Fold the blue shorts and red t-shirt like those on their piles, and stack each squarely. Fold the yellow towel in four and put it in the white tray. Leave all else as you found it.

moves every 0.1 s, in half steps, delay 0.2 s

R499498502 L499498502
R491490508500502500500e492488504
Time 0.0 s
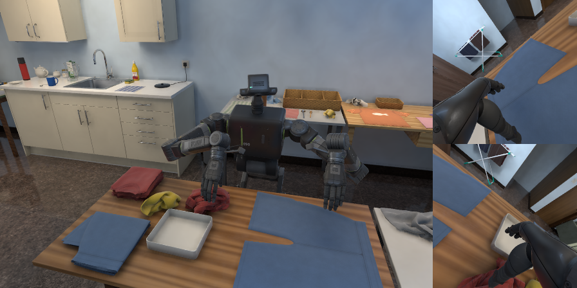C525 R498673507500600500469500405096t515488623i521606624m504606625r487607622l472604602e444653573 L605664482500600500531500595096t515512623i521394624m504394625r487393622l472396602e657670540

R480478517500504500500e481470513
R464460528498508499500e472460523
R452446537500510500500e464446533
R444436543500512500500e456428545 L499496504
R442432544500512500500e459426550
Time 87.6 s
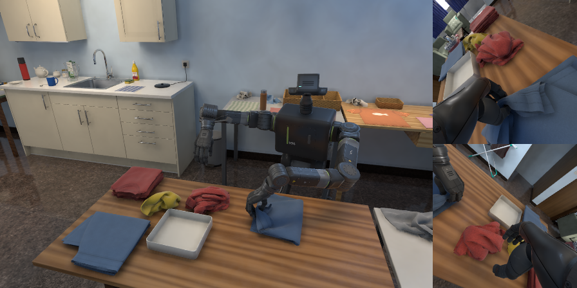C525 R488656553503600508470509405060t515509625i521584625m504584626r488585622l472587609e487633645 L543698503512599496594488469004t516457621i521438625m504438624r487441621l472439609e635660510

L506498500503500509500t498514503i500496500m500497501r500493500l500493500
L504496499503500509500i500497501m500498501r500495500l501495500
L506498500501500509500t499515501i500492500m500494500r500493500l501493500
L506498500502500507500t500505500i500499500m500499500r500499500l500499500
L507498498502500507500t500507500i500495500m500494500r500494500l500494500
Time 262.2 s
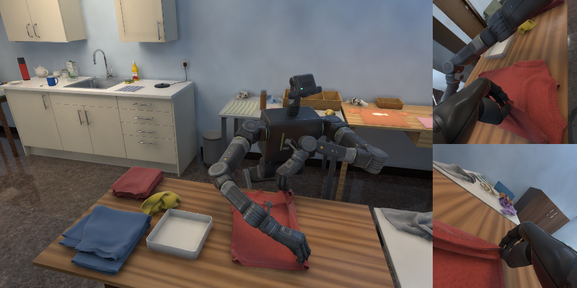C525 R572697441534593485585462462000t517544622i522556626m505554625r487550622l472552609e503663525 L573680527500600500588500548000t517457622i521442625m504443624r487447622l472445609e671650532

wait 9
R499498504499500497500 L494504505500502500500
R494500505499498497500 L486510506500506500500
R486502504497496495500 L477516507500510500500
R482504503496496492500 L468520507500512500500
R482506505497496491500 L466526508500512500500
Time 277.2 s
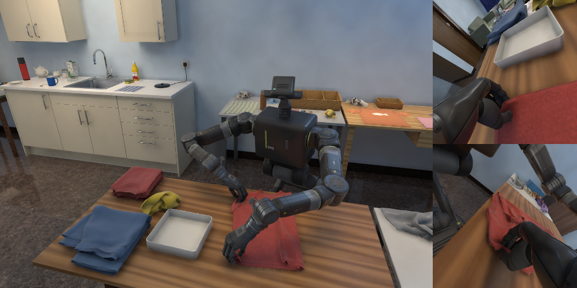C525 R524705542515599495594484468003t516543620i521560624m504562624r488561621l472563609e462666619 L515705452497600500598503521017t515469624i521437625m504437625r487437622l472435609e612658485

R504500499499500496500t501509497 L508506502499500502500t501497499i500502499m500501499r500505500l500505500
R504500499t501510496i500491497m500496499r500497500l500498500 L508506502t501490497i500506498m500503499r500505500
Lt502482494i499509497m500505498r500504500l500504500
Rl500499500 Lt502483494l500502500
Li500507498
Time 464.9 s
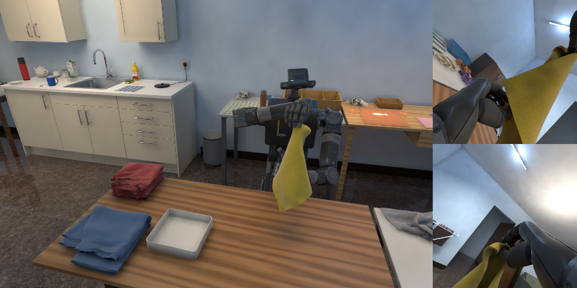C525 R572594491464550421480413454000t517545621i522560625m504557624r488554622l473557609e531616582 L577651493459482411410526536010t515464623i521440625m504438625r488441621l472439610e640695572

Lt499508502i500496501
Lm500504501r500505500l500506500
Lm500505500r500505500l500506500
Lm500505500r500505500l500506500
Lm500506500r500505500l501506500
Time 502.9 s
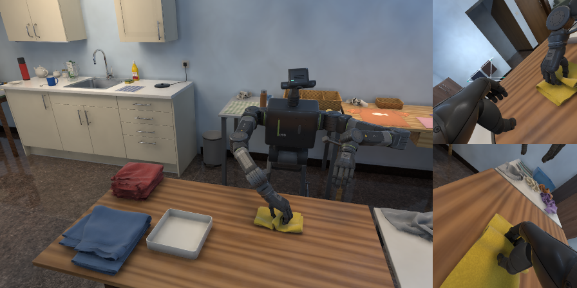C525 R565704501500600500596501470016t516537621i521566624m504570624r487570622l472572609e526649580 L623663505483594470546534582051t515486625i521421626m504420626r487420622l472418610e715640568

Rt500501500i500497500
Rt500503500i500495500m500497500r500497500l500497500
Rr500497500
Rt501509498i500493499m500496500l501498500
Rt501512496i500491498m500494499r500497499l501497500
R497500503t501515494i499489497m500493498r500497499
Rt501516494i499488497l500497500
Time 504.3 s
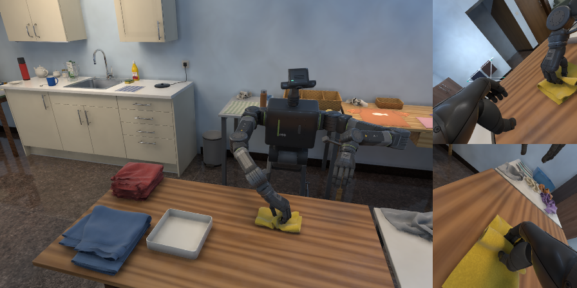C525 R565704501500600500596500470010t516538622i521563625m504562625r487559622l472560609e526649580 L623663505483594470546534582051t515486625i521421626m504420626r487420622l472418610e715640568

hold
Rt502519492m500493497r500498500l500499500
Rt502520492i500485495m500492497l500499500
hold
Rl500499500
Ri499485495r500498500
hold
R499498504
R499492504
R497484503
R499476504
R499470504m500492497
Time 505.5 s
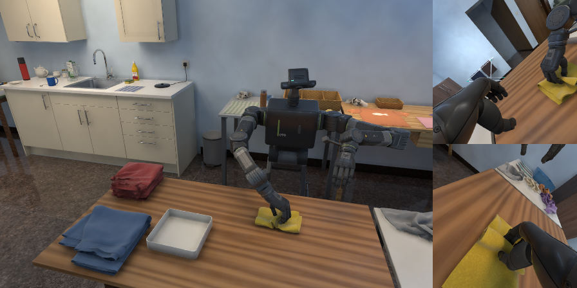C525 R565703501499600500595501470009t516538623i522562626m504562625r487557622l472558609e526649580 L623663505483594470546534582051t515486625i521421626m504420626r487420622l472418610e715640568

R501468504
R499468502
R499470502l500499500
R499470504
R499470504
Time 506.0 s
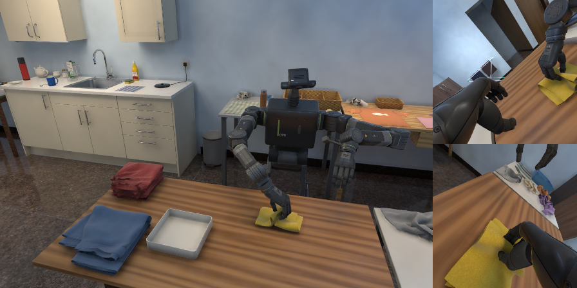C525 R565696501499600500595501470009t516538623i522562626m504561625r487556622l472558609e525645580 L623663505483594470546534582051t515486625i521421626m504420626r487420622l472418610e715640568

R499474504
R499480502i499485495
R499486504
Rt502521491r500499499
hold
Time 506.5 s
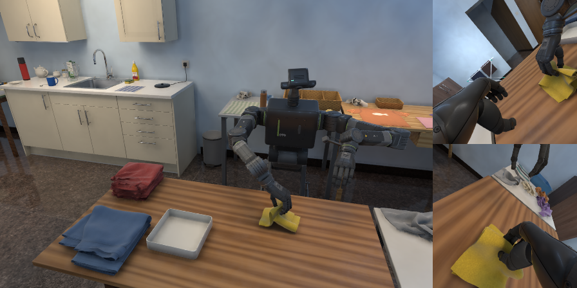C525 R565691501500600500595501470009t516538623i522562626m504561625r487556622l472557609e525643580 L623663505483594470546534582051t515486625i521421626m504420626r487420622l472418610e715640568

hold
hold
R499490502498502499500
R499482502
R499468504499502497500
R499460504501504498500
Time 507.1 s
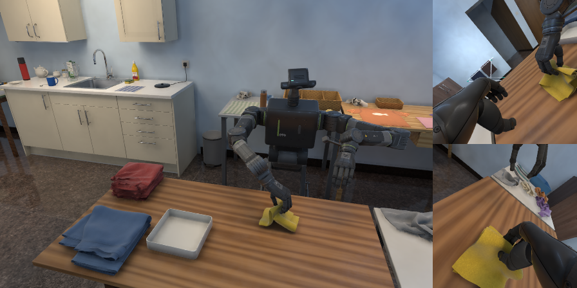C525 R565689501500600500595500470009t516538623i522562626m504561625r487556621l472557609e524642581 L623663505483594470546534582051t515486625i521421626m504420626r487420622l472418610e715640568

R497456503
R497456503500504500500
R497460503499504497500
R495460503499506497500e492476504
R491464503499510497500
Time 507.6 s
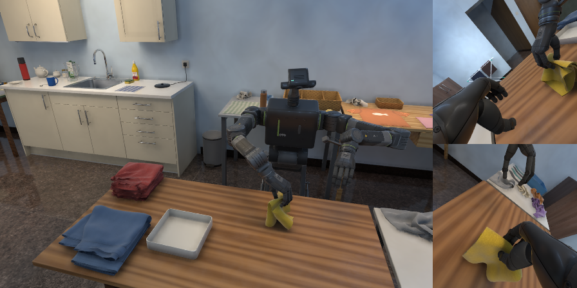C525 R565679501501600500594499467009t516538623i522562626m504561625r487556621l472557609e523638581 L623663505483594470546534582051t515486625i521421626m504420626r487420622l472418610e715640568

R489468503498516499500t502521491
R486476504499520497500
R484480503499524497500
R482482505499528497500
R480482504499528497500
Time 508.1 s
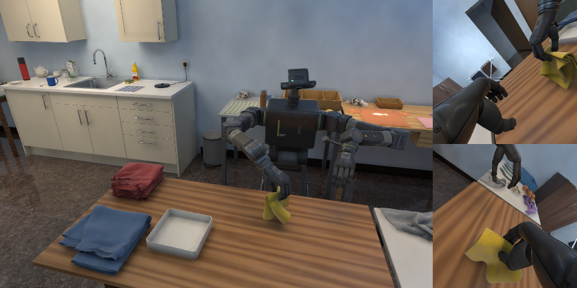C525 R562673501502600498589497454009t515538623i522562626m504561625r487556622l472557609e516634584 L623663505483594470546534582051t515486625i521421626m504420626r487420622l472418610e715640568

R480484504499528497500
R480484502499528497500r501498500
R480484502498528499500
R480484502498526499500i498485495
R480484502498526499500e482480517
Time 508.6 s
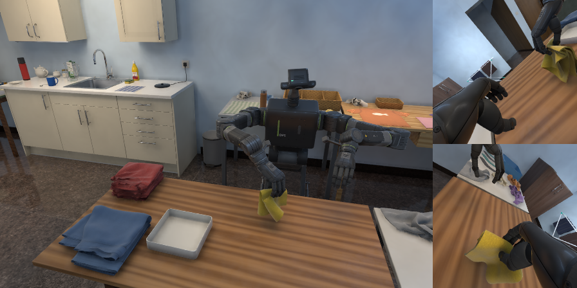C525 R558669501503600497575495434009t514538623i522562626m504562625r487556622l472557609e509631589 L623663505483594470546534582051t515486625i521421626m504420626r487420622l472418610e715641568

R480482502499528497500e482478517
R480482502499528497500t505522491m500491497e484478516
R480486502499526497500l500499500
R485486501498522499500i500485495
R488490505498516499500
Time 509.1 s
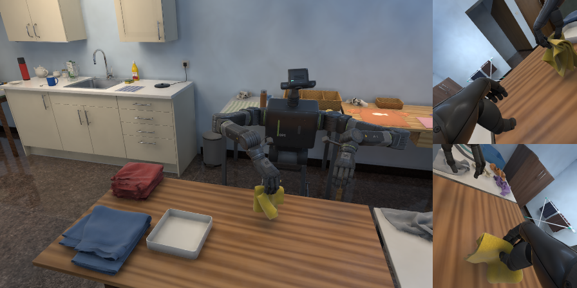C525 R553665501504600495557493418009t512538623i520561626m503561626r488556622l472557609e504626593 L623663505483594470546534582051t515486625i521421626m504420626r487420622l472418610e715640568

R492492504498510499500
R497496503500504500500r500497499
hold
hold
hold
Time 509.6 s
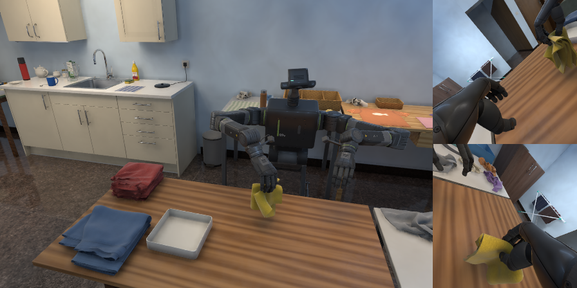C525 R551664501504600494551493414009t512537623i522560626m503561626r487556622l472556609e503624594 L623663505483594470546534582051t515486625i521421626m504420626r487420622l472418610e715640568

hold
Rt505523491
hold
Ri498485494
Rm501491496
Rl500499500 B501499500
B506493500
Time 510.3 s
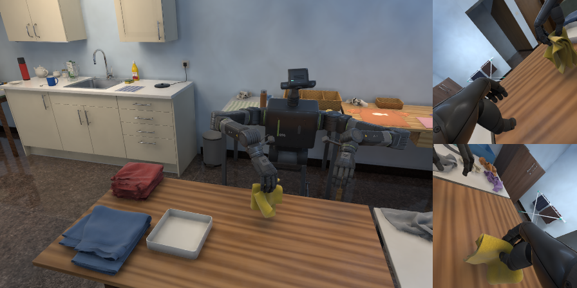C525 R552665501503600494551493414009t512538623i521561626m503561626r487556622l472556609e503624594 L623663505483594470546534582051t515486625i521421626m504420626r487420622l472418610e715640568

B515484501
R492500499 B524474501
B532466501
B538459500
B542454501
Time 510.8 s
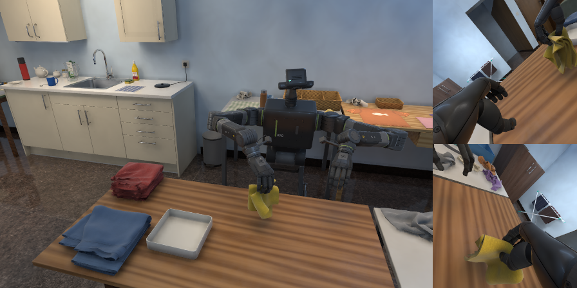C525 R543664496503600494551493414008t512538623i521561626m504561626r487556622l472555609e491624588 L614663500483594470546535582051t515486625i521421626m504420626r487420622l472418610e703640561

B543452501
B543454501
B540457501
B535462501
B529469501
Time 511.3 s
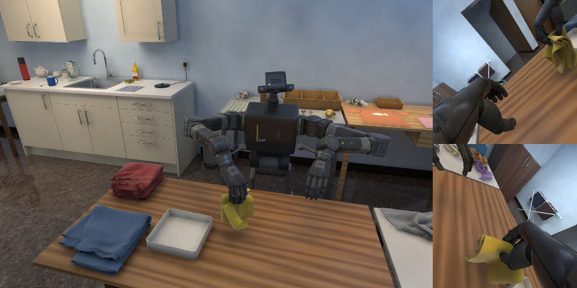C525 R514665481504600494551493414008t512538623i521561626m504561626r487556622l472555609e463624572 L585663484483594470546534582051t515486625i521421626m504420626r487420622l472418610e675640547

B521478500
B511488500
hold
hold
hold
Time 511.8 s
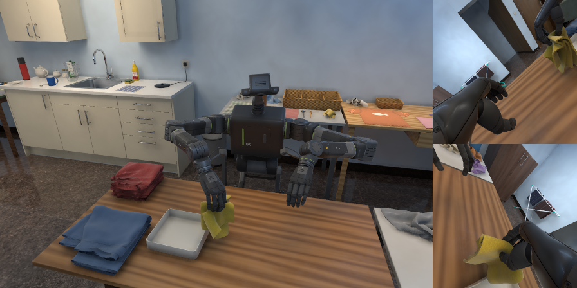C525 R499665472504600494551493415008t512538623i521561626m504561626r487556622l472555609e450624566 L570663476484594470545534582051t515486625i521421626m504420626r487420622l472418610e663640540

hold
hold
hold
hold
hold
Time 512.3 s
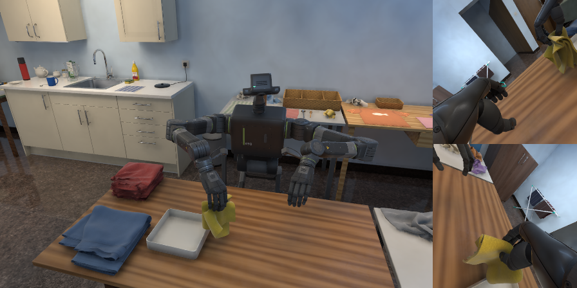C525 R500665472503600494551493415008t512538623i521561626m504561626r487556622l472555609e451624565 L571663477483594470545534582051t515486625i521421626m504420626r487420622l472418610e663640540

hold
hold
hold
hold
hold
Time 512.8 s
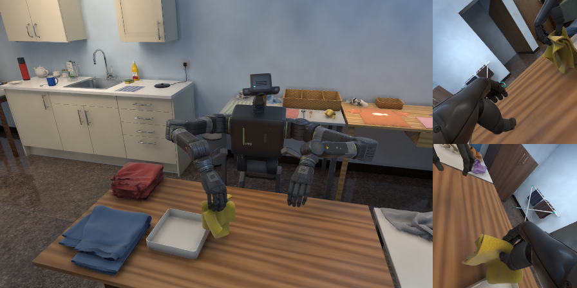C525 R500664473503600494551493415008t512538623i521561626m504561626r487556622l472555609e451624566 L571663477483594470545534582051t515486625i521421626m504420626r487420622l472418610e663640540

hold
R492498504496504499500 L495498503500502500500
R482498503492510498500 L493500502500506500500
R472498504489516496500 L489502503500510500500
R465496504487520496500 L485502501500512500500
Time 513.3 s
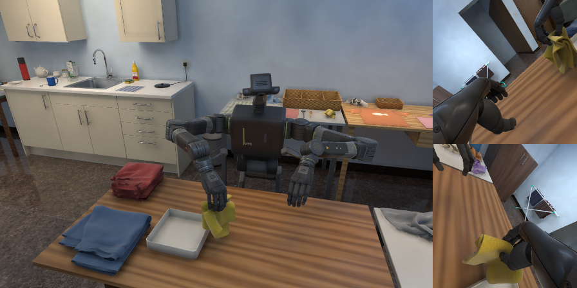C525 R499665473504600493550492414008t512538623i521561626m504561626r487556622l472555609e449624567 L571663477483594470546534582051t515486625i521421626m504420626r487420622l472418610e663641540

R461496504485522495500 L482504503500514500500
R461498504483522495500 L483504501500514500500
R461500504483522495500m501490496 L485504501500516500500
R463498503483524495500 L483504501500516500500
R461498502483524495500e477498526 L485504501498514499500
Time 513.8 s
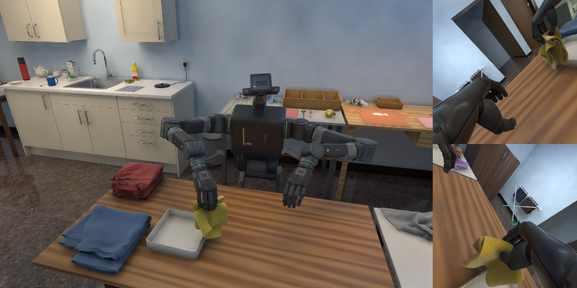C525 R491664473505598480534479408008t511538623i521561626m504562626r487556623l472555609e441624574 L567665477480594472555534576051t515486625i521421626m504420626r487420622l472418610e662641539

R463498503485522495500e479498527 L483504501498514499500
R463500505485522495500e480506523 L483504501500514500500
R463500505485522495500e481512521 L483504501500514500500
R465504506483522495500e482518517 L482504503500514500500
R465504504482522496500e482524517 L480504502500514500500
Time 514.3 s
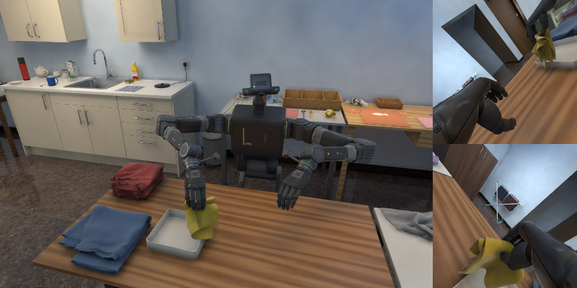C525 R481665472504594465514465407008t510538623i521560626m504562626r487557623l472555609e436625581 L563666476477594475564534568051t515486625i521421626m504420626r487420622l472418610e660642538

R467508506482522498500 L479504502499516502500
R467510506483522501500 L477504501499516502500
R468514509482522503500r501494497 L476504503500516500500
R468514507480522502500 L476504503500516500500
R468516507480522502500 L476506503500516500500
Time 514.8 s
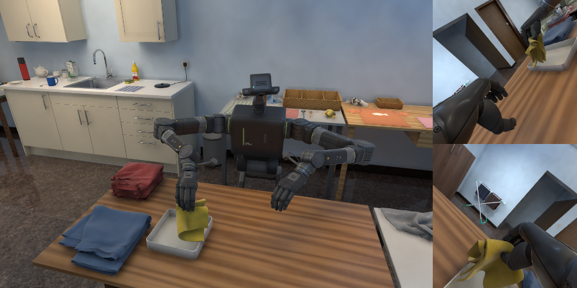C525 R472667473497588452497452412008t509539623i521560626m504563627r487557623l472555609e431632585 L557668477473594478573535559051t515486625i521421626m504420626r487420622l472418610e657643536

R468514507480520502500 L474506502500516500500
R468512507480520502500r501495498 L474504502500516500500
R468514507482520503500 L476504503500516500500
R475512507485518501500 L480504502500514500500e486500491
R482508505489514503500 L487502502500510500500
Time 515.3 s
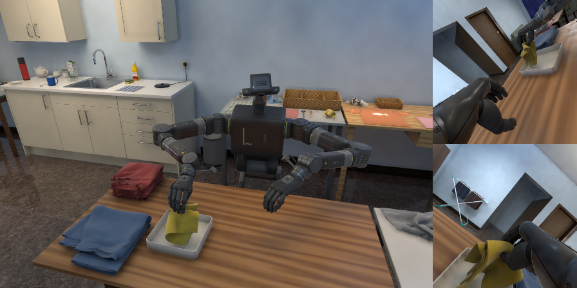C525 R464671474486579440483438423008t509539623i521560626m504562627r487557622l472555609e429641587 L551670477471594483581534549051t515486625i521421626m504420626r487420622l472418610e653644532

R491502503493508502500 L493500502
hold
hold
hold
hold
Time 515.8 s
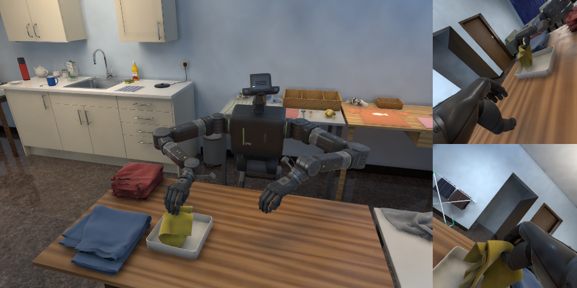C525 R460672474480574436478433429008t509539623i521560626m504563627r487557622l472555609e430644587 L548671477470594484583534544051t515486625i521421626m504420626r487420622l472418610e651644532

hold
R502496501
L504498501
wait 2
R501498503498500499500 L499496502
hold
R501498503
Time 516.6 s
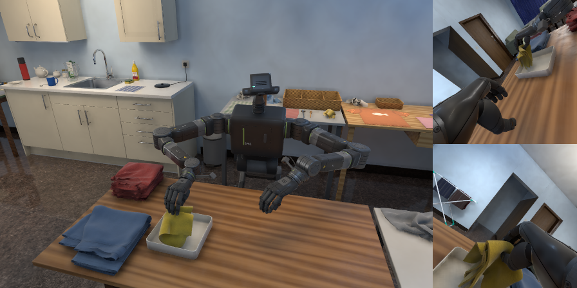C525 R460672474480575436478433429008t509539623i521560626m504563627r487557622l472555609e430644587 L549671477470594484583534544051t515486625i521421626m504420626r487420622l472418610e651644532

hold
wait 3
R499486496
R497476489
R494462479e509478484 L501498503
R490456472
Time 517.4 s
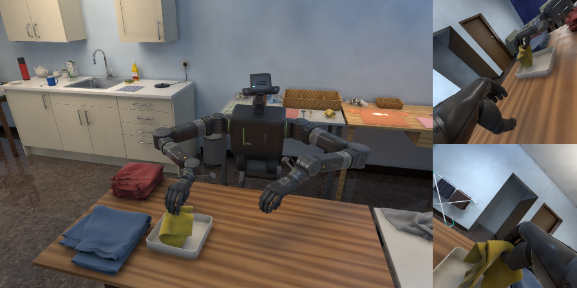C525 R460671473480574436478433429008t509539623i521560626m504563627r487557622l472555609e430643587 L548671477470594484583534544051t515486625i521421626m504420626r487420622l472418610e651644532

R488456465
R486462458
R485470449
R483478442
R483488442e532492460
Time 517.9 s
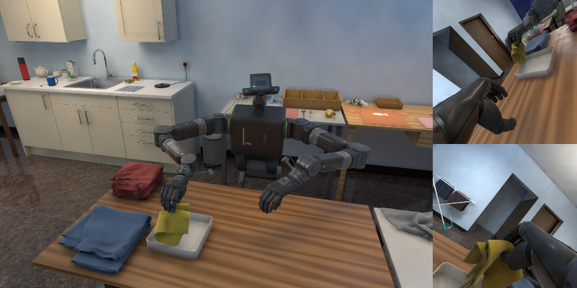C525 R457662464480574436478433429008t509539623i521560626m504563627r487557622l472555609e434639581 L549671477470594484583534544051t515486625i521421626m504420626r487420622l472418610e651644532

R483496442
R482504444496502501500
R483516448
R483524453495500503500
R487530460495500503500
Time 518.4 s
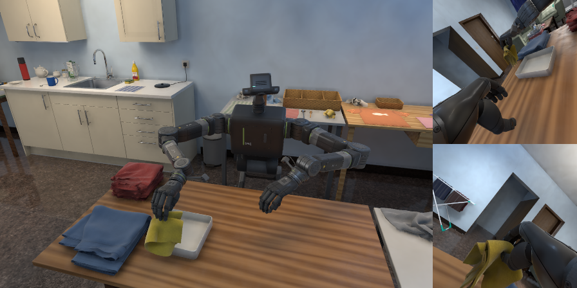C525 R453661449480574436478433429008t509539623i521560626m504563627r487557622l472555609e442639572 L549671477470594484583534544051t515486625i521421626m504420626r487420622l472418610e651644532

R492536472
R495540484
R497540495e513526492
R502540507e503524499
R505538516e496524507
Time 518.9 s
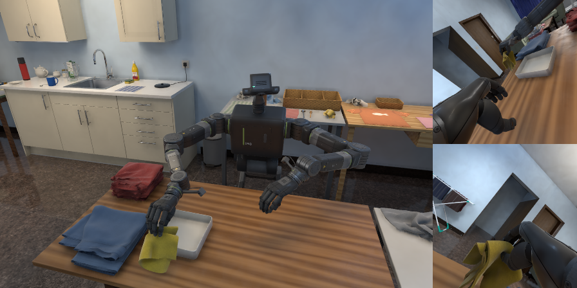C525 R450670441479573434478431431008t509539623i521560626m504563627r487557622l472555609e447646567 L549671477470594484583534544051t515486625i521421626m504420626r487420622l472418610e651644532

R505534525498500499500e488524513
R507524530
R510524535
R511520537
R511522537
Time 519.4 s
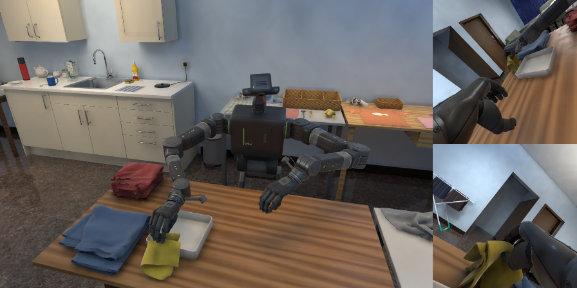C525 R452679446480572434478431431008t509539623i521560626m504563627r487557622l472555609e443651570 L549671477470594484583534544051t515486625i521421626m504420626r487420622l472418610e651644532

R511518537
R511516537
R511512537503500499500
R509512537e486498517
R511510537503500499500
